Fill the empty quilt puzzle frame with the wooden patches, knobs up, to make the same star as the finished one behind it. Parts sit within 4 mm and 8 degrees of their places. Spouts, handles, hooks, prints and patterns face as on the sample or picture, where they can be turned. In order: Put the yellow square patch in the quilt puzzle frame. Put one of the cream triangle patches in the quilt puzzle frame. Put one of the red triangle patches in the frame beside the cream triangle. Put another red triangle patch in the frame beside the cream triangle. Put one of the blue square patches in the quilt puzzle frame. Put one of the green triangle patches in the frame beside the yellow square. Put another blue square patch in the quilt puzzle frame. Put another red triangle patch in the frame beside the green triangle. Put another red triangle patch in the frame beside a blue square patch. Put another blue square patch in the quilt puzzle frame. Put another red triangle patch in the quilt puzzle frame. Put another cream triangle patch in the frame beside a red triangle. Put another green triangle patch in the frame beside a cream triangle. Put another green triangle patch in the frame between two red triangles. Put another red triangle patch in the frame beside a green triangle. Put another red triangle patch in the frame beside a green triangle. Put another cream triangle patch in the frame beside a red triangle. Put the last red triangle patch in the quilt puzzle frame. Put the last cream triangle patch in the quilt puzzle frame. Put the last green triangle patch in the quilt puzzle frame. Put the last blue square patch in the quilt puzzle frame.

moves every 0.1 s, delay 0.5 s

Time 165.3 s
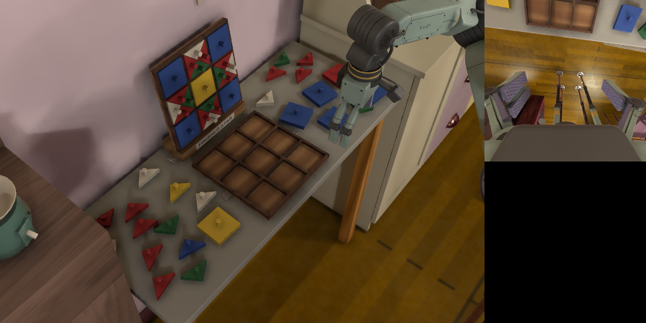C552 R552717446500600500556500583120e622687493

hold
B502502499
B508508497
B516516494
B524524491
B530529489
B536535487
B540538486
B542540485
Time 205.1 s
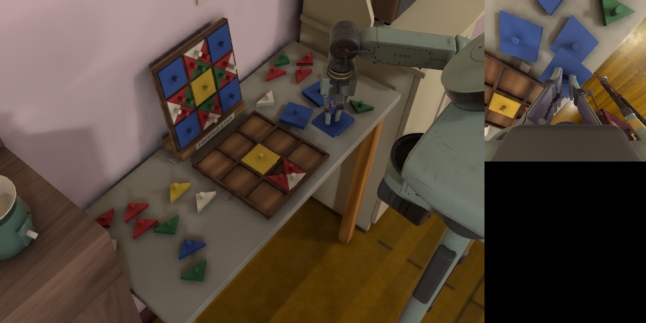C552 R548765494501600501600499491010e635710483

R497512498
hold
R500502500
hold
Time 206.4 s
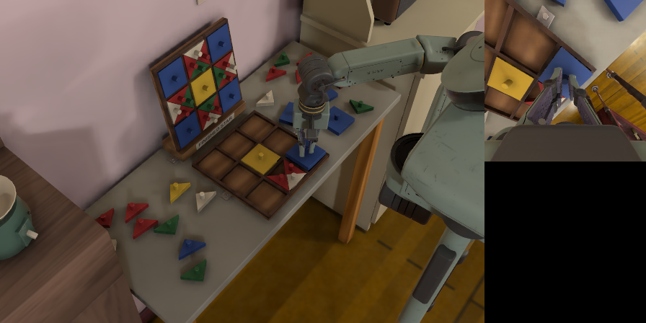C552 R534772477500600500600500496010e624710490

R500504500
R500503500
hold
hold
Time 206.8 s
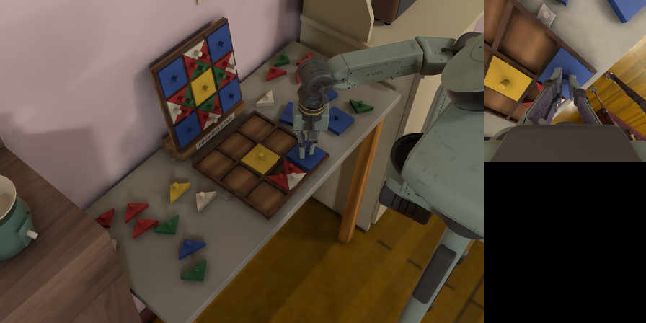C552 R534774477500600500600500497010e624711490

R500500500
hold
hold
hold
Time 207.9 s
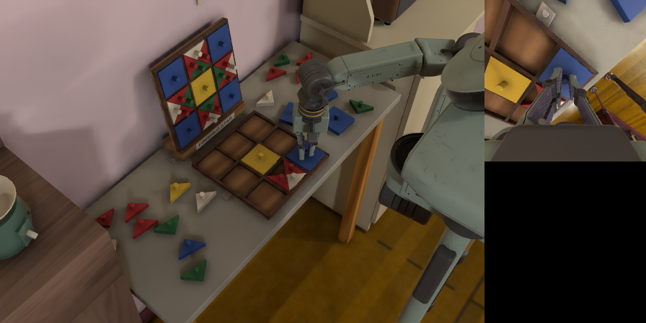C552 R535775477500600500600500497017e624711490

R500492500
R501486501
R503484504500500500512
R510489511
R519495521
R530499533500501500500
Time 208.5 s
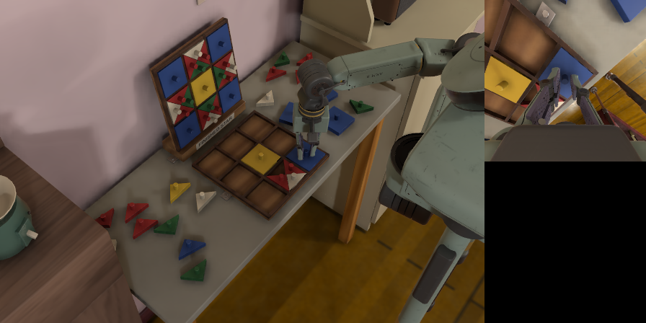C552 R534774477500600500600500497019e624711490

R539499543
R544500549500502500500
R546500550
R546500551501501499500
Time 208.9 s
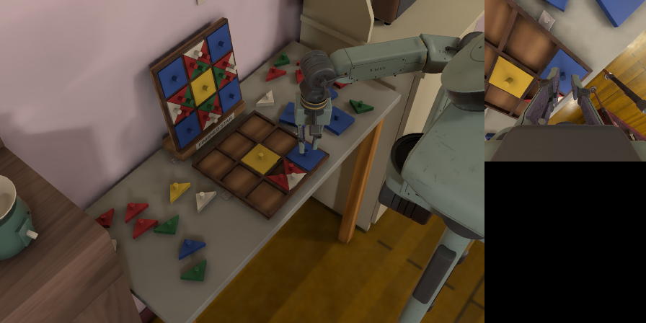C552 R537769480500600500600500497027e629710487

R545500549501501499500
R541500545
R537501541501502499500
R526502530
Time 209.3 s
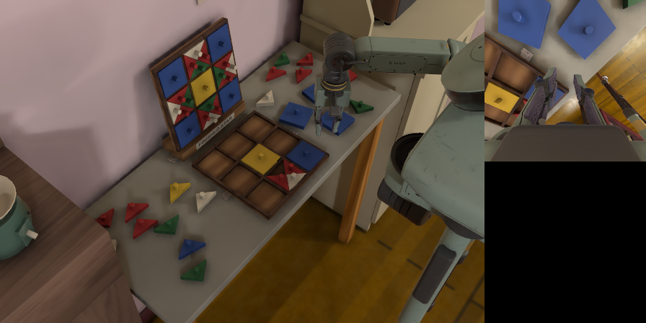C552 R553769498499600500600501495031e643716478

R515504518
R506505507
R502506502
R500504500500500500500
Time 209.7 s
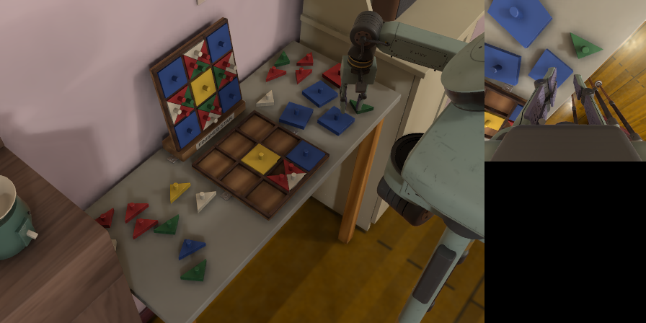C552 R571769517500600500600500494031e649720472

R499502500
hold
hold
R500507501
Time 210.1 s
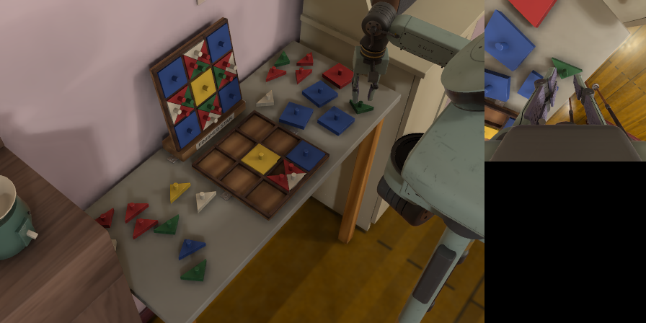C552 R577770524500600500600500493031e650721471

R499513501
R499515501
R500511500500500500470
R500506500
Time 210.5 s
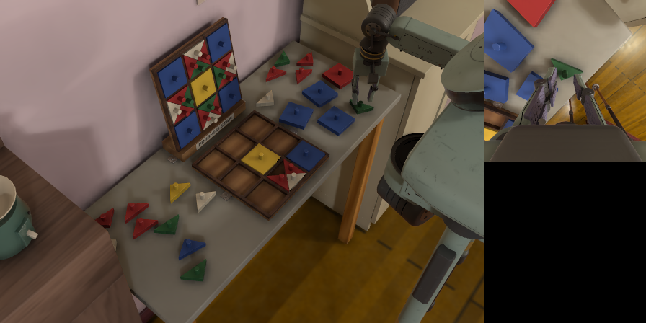C552 R577771524500600500600500493031e650721472

R500502500
hold
hold
hold
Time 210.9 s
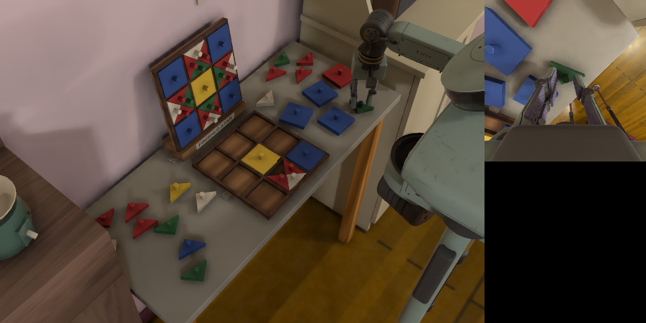C552 R577776524500600500600500493031e650724472

hold
hold
R500499500
R500495500
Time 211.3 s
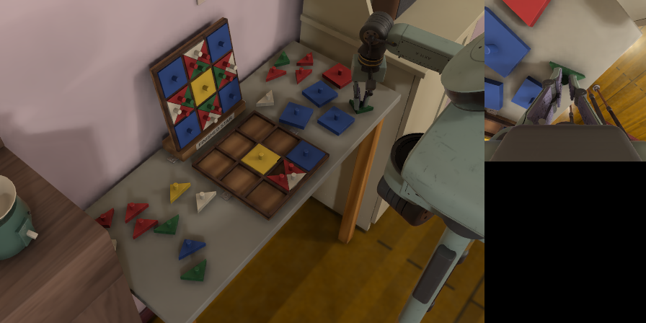C552 R577777524500600500600500493011e650724472

R499489500
R495479497500503500500
R487472494500508500500
R471475486500518500500
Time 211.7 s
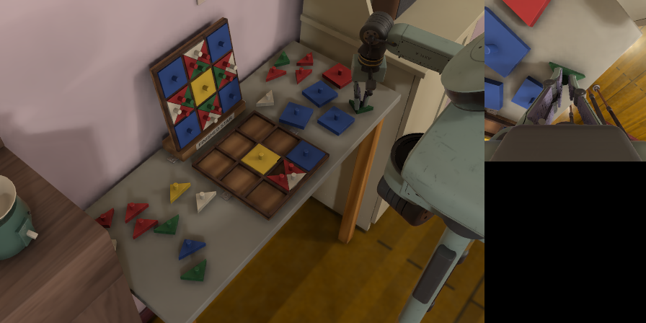C552 R577777524500600500600500493010e650724472

R455485479500528500500
R443494473500535500500e470476522
R436498470500539500500
R434500469499541501500
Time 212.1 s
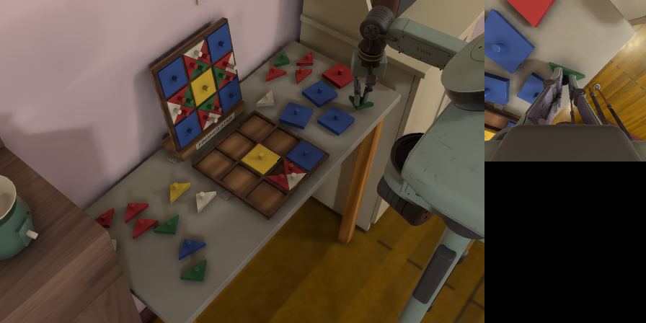C552 R574769523500600501599500487010e649719473

R434501469499542501500
R434501469500542501500e448484525
R434500469500541501500e444494525
R433500468500541501500e440500524
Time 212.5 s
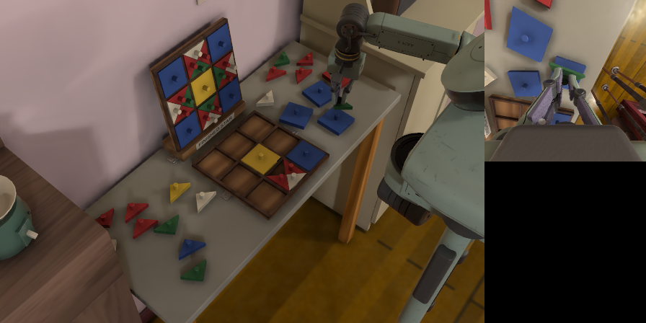C552 R553765513501600501583499445010e637710481

R434500469500541501500e437504521
R437500470500540501500e437499514
R445502474500536501500e445502509
R458507481500527501500e457511508
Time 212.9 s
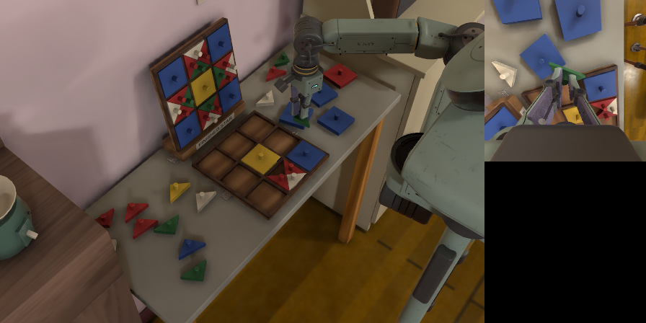C552 R526765500501600500539500408010e615703492

R474514488500517501500e473515506
R489516495500508501500
R497513499
R500508500
